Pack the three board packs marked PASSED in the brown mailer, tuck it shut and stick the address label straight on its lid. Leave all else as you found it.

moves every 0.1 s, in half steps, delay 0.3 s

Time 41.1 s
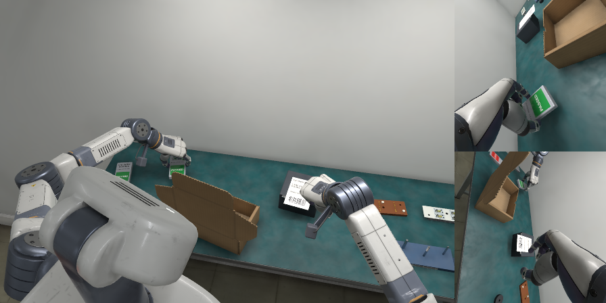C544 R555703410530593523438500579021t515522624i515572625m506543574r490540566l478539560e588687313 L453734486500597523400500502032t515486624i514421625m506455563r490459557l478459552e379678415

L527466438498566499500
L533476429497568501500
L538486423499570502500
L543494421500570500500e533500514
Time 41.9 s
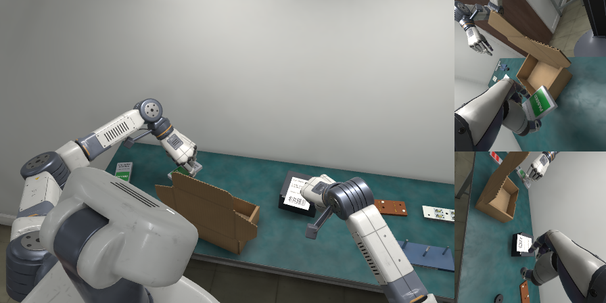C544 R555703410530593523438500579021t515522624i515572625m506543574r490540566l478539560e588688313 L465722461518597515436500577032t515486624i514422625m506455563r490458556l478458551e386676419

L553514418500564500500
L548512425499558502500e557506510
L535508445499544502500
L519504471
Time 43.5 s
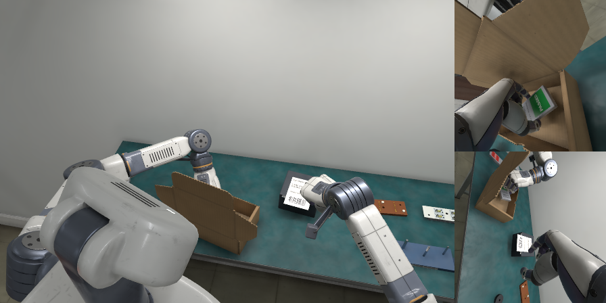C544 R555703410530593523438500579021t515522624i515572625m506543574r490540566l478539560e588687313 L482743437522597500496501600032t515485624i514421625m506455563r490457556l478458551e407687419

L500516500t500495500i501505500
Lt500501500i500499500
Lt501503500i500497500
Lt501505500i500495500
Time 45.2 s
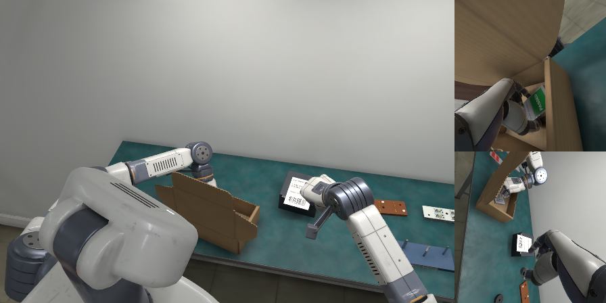C544 R555703410530593523438500579021t515522624i515572625m506543574r490540566l478539560e588688313 L482751437523597501496500600032t515484624i515419626m506456570r490459562l479460556e408689418

L448406525500474500500t500501500i500498500m500500502e433456508
L419438545500456500500t500504500i500496500
L396464564500442500500t500511500i500490500m500500502r500500502l500500501
L384478571500436500500t500511500i500490500m500500503l500500502
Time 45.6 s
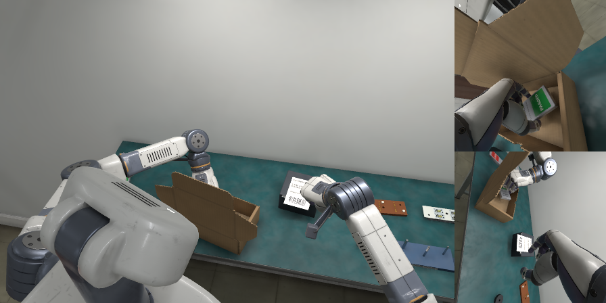C544 R555703410530593523438500579021t515522624i515572625m506543574r490540566l478539560e588687313 L479734438523597502491500600034t515486624i515417626m506456569r490459561l479460555e400681420

L384482571500434500500t500509500i500494500r500500502l500501502
L384490571500432500500m500500502r500500502l501501502
L385496570500434500500i500501500r500500502e416472461
L384506571500434500500m500500501l500500501e425472461
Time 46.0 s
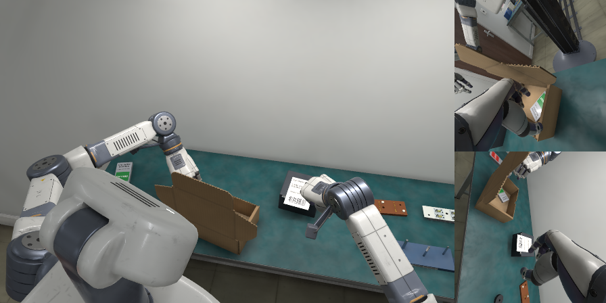C544 R555703410530593523438500579021t515522624i515572625m506543574r490540566l478539560e588687313 L459726451520597510455500589049t515496624i515407626m506456572r490459563l478460557e379677415

L383514573500434500500r500501501l500500501
L386522570500434500500
L384528571500434500500
L384534571502432501500
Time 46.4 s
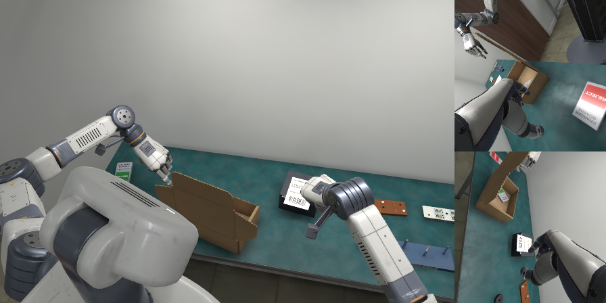C544 R555703410530593523438500579021t515522624i515572625m506543574r490540566l478539560e588687312 L436726465514597518421500561051t515499624i515408626m506456574r490459565l479461559e365673408

L391534570502436501500
L400532563502442501500
L430524546502460501500
L464514523502478501500e496494500
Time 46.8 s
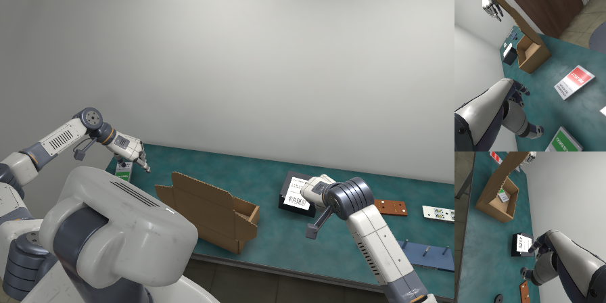C544 R555703410530593523438500579021t515522624i515572625m506543574r490540566l478539560e588687312 L414732479505598521402500520051t515499624i515408626m506456574r490460566l479461560e358672403

L492504508
L500498500
hold
L500504500
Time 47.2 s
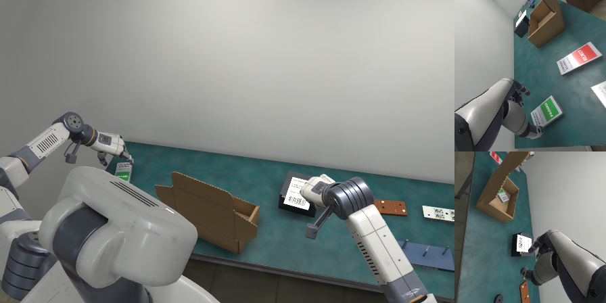C544 R555703410530593523438500579021t515522624i515572625m506543574r490540566l478539560e588687313 L402736487500598522400500496051t515499624i515408626m506456574r490460566l479461560e357671402

L499528506
L499552513
L499566517
L499562517500498500500
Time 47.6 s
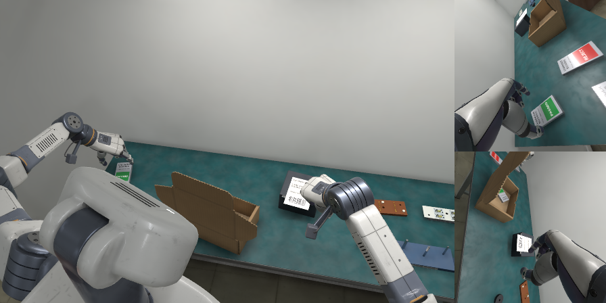C544 R555703410530593523438500579021t515522624i515572625m506543574r490540566l478539560e588687313 L401736487499597523400500496051t515499624i515408626m506456574r490460566l479461560e358672402

L499554513
L499544508
L500528504
hold
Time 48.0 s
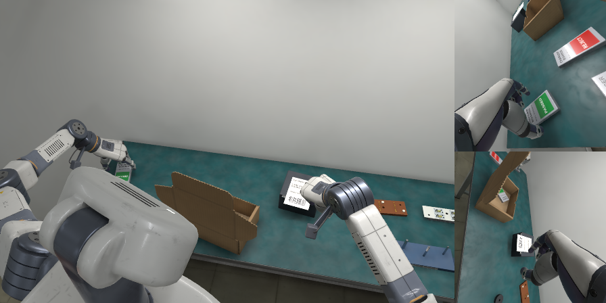C544 R555703410530593523438500579021t515522624i515572625m506543574r490540566l478539560e588687313 L401748490499597522400500495051t515499624i515408626m506456574r490460566l479461560e364678405

hold
Lt500494500i500505500
Lt500488500i500511500
hold
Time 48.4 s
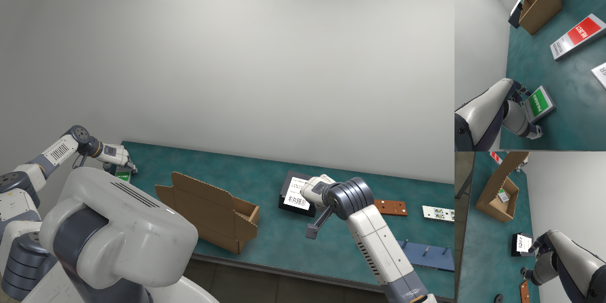C544 R555703410530593523438500579021t515522624i515572625m506543574r490540566l478539560e588687313 L401752490499597523400500495052t515499624i515408626m506456574r490460566l479461560e366680406

Lt501488500i501511500
Lt501489500i501511500
Lt501494500i501507500m500500499l500500499
Lt501488499i501513499m500500497r500500498l500500498
